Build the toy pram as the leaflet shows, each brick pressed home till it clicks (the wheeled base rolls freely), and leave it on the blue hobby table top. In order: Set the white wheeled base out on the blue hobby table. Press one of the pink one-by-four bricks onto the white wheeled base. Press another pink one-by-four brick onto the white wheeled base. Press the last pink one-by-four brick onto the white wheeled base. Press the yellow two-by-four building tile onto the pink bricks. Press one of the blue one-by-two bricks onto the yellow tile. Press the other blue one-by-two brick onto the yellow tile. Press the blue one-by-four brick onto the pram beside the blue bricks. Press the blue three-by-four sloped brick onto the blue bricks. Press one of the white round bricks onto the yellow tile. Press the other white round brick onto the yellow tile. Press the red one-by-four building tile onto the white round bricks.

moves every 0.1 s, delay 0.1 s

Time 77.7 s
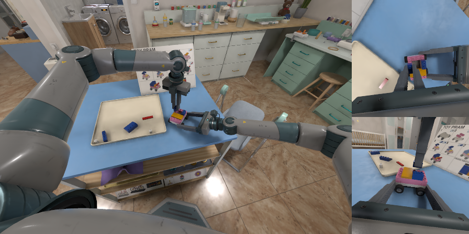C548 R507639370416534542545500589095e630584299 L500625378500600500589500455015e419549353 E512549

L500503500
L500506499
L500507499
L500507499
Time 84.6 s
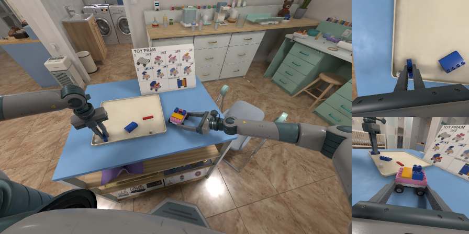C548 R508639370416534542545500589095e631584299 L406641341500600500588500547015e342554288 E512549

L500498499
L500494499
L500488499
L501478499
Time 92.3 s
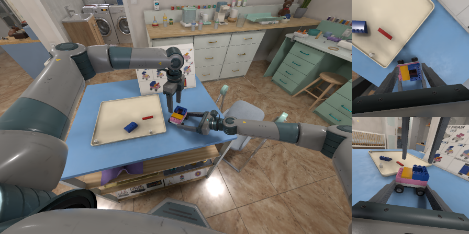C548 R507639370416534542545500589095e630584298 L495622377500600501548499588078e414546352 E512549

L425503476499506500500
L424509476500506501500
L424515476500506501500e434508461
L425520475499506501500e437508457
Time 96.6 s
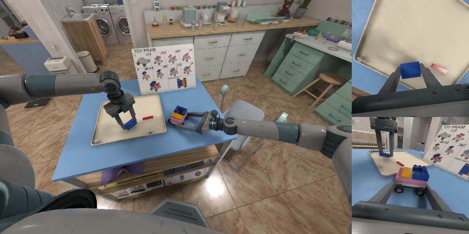C548 R508639370416534542545500589095e631584299 L435635358500600500562500579063e361554319 E512549

L520491504500510500500
L534491508500518500500
L551485513500528500500
L565479517500535500500e553488546
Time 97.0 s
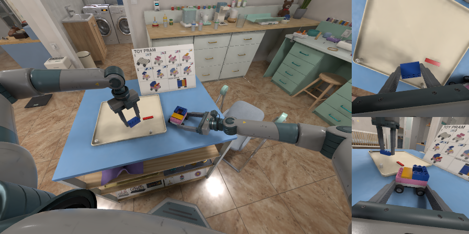C548 R508640370416534542545500589095e631585299 L443632360500600500572500569063e365552323 E512549

L573474519500540500500
L577473520501541500500
L577480520501542500500
L577487520501542499500
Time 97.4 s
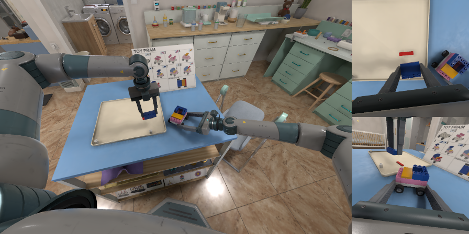C548 R508639370416534542545500589095e630584299 L467623367500600500596501529063e384547339 E512549

L577494520500542499500
L575497519501541499500e572500526
L568499517501536499500e566500520
L557499514501530499500
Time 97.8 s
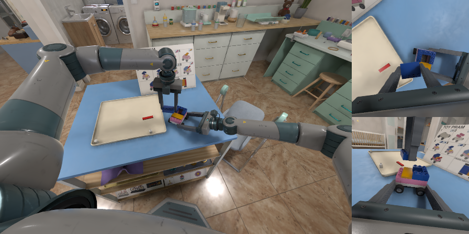C548 R507639370416534542545500589095e630583299 L493621374500600499598500479063e409546351 E512549

L539499510501521499500
L523500506501513499500
hold
L503500501
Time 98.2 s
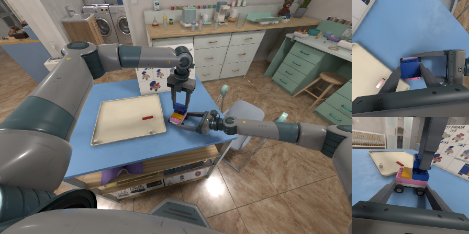C548 R507639370416534542545500589095e630584299 L506621378500600500590500456063e424546354 E512549

hold
hold
hold
hold
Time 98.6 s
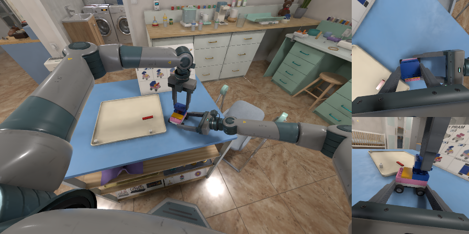C548 R507639370416534542545500589095e630584299 L507621378500600500590500456063e425546354 E512549

hold
L499499498
L498499498
hold
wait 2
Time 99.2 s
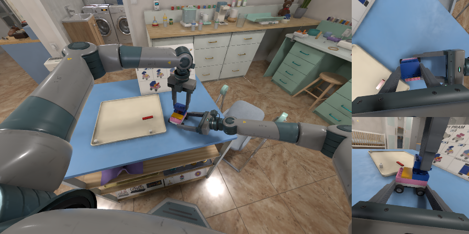C548 R507639370416534542545500589095e630584299 L506621378500600500590500456063e424546354 E512549

L500502500500501501500
L501504500
L501507500
L500507500
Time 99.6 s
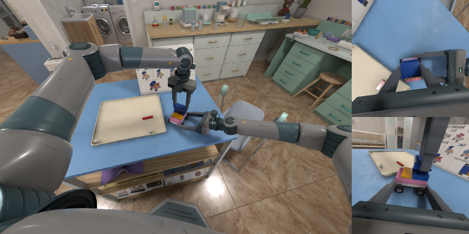C548 R507639370416534542545500589095e630584299 L506622378500600500589500455063e425547354 E512549

L499507499
L499507499
L499508499
L500509499
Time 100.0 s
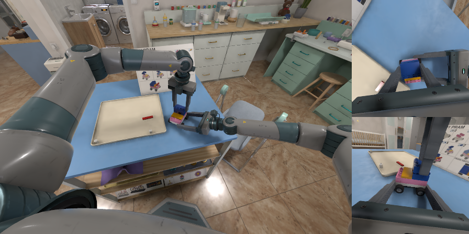C548 R507639370416534542545500589095e630584299 L506625378500600500589500455063e425548355 E512549

L500511499
L500514499
hold
hold
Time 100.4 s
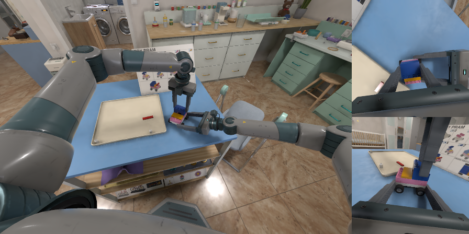C548 R508639370416534542545500589095e630584299 L507626379500600501589501455063e426549355 E512549

L499511499
hold
hold
L499506499
L499501499
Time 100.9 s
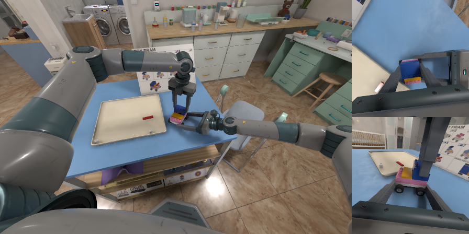C548 R508639371416534542545500589095e630584299 L507626379500600501589501455063e426549355 E512549

L499500499
L499500499500500500515
hold
hold
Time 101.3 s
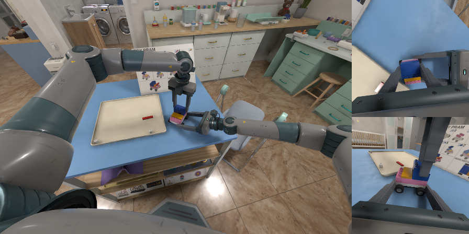C548 R507639370416534542545500589095e630584299 L506626378500600501589501455076e425549355 E512549

L500498498
hold
L500494499
L500488499
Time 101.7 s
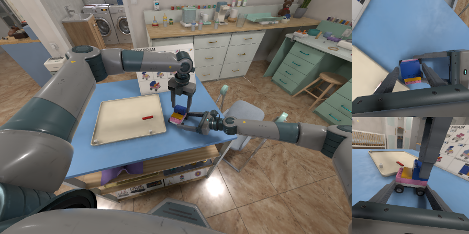C548 R507639370416534542545500589095e630584299 L506626378500600501589501455078e425549355 E512549

L500479499
L499474499
L498478498500501500500
L495486496499503500460
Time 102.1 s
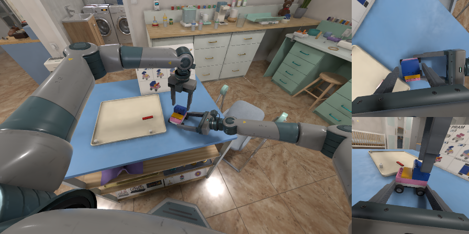C548 R507639370416534542545500589095e630584299 L506620378500600501589501455078e425546354 E512549

L486494489499507500460
L476497482500513500460
L462499473500520500484
L451499466500526500500
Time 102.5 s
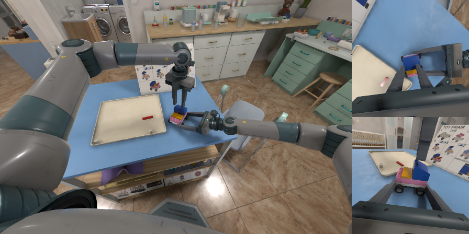C549 R507639370416534542545500589095e630584299 L502617375500600500586500448038e420544353 E512549

L444500461500529500500e443499482
L442502458499531500500
L444517459499530500500
L448532462499528501500
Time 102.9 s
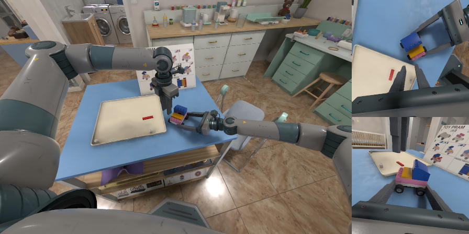C548 R508639370416534542545500589095e630584299 L485617363500600501565501424030e402544348 E512549

L455539467499524501500
L463535472499520501500
L474523480499514500500
L485512487499509500500
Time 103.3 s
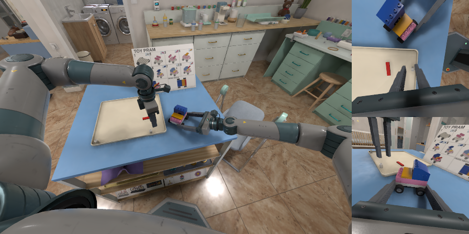C548 R508639370416534542545500589095e631584299 L469629352500600501539501408030e386551340 E512549

L493504494
hold
hold
hold
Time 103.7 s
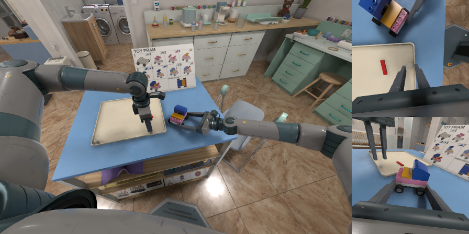C548 R508639370416534542545500589095e630584299 L465632349500600500531500405030e382553337 E512549

hold
L501501499
L501505499
L501513499
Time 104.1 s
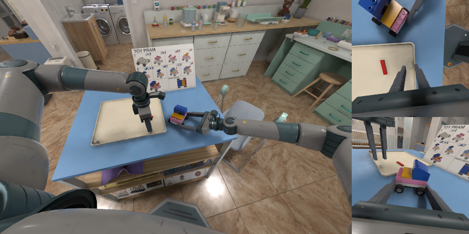C548 R508639370416534542545500589095e630584299 L465632349500600500531500405030e382553337 E512549

L501519499
L501519499
L501514499
L500507500
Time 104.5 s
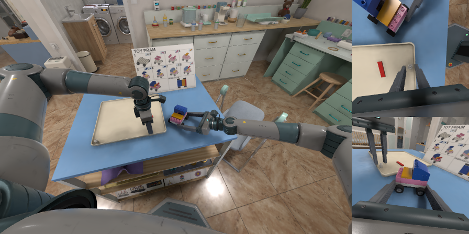C548 R508639370416534542545500589095e630584299 L465637349500600500531500405030e382556338 E512549

L500503499501500500470
Le501497501
hold
L500499499500500500500
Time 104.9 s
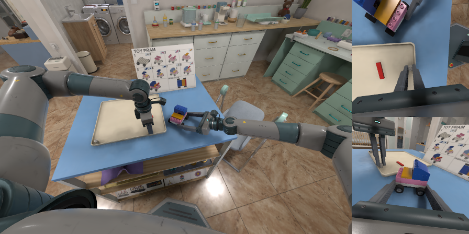C548 R508639370416534542545500589095e630584299 L465640349500600500532500405014e383557338 E512549

L500498499
L500495499
L500489500
L500475499
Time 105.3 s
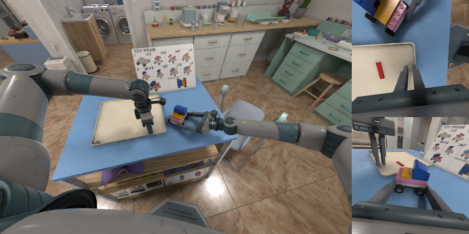C548 R508639370416534542545500589095e630584299 L465639349500600500532500405015e383556338 E512549

L500461499
L500450499
L500447499
L501453499
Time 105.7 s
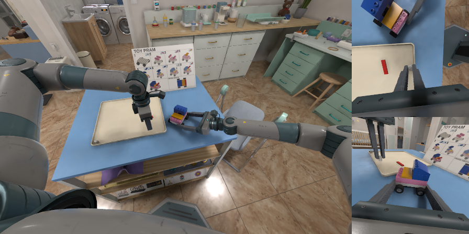C548 R508639370416534542545500589095e630584299 L465628349500600501532500405015e382550337 E512549

L501464499e502478500
L505478500500503501500e507486504
L510489502500506500500e513493507
L524496506500514500500e525497515
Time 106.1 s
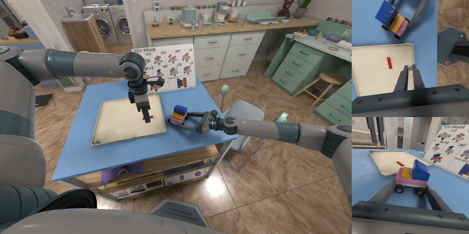C548 R508639370416534542545500589095e630584299 L466615349500600500531500405015e382543337 E512549

L538499510500521500500
L554499515500530500500
L565499518500536500500
L568499518500539500500
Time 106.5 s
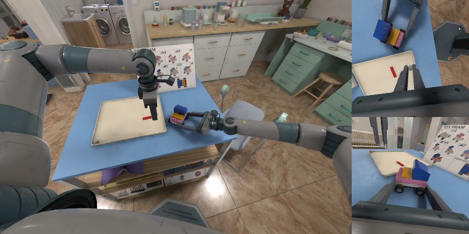C548 R508639370416534542545500589095e631584299 L477614352500600500509500400015e393542344 E512549

L565499517501537499500
L552502513501530499500
L538507510501522499500
L522516505501513499500
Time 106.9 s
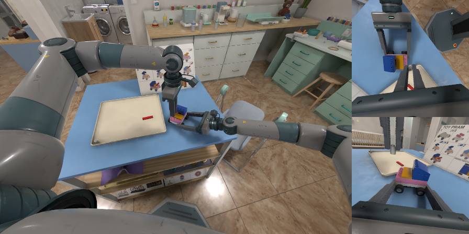C548 R507639370416534542545500589095e630584299 L498614358499600500466499406015e414543352 E512549

L510524502e510513503
L503525501
L500519500500501500500
hold
